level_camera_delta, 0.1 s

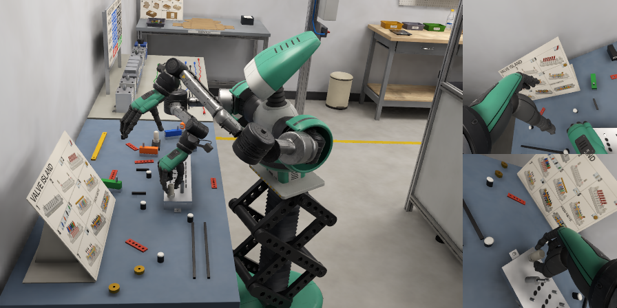R -151 823 1401, 0 100 -1, -81 -1 -58, 13, tips 9 27 123, 21 65 125, 6 45 66, -10 41 59, -22 41 53. L -238 595 1360, 0 100 0, 91 0 42, 96, tips 15 12 123, 21 -106 124, 4 -106 125, -13 -107 122, -28 -104 102. Base. Camera 897, 3 44 90, 100 -7 0

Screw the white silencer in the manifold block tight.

R500499500500500500490t490508500i509493500m500500502r500500501l501500501 L500500500500500500500 B500500500
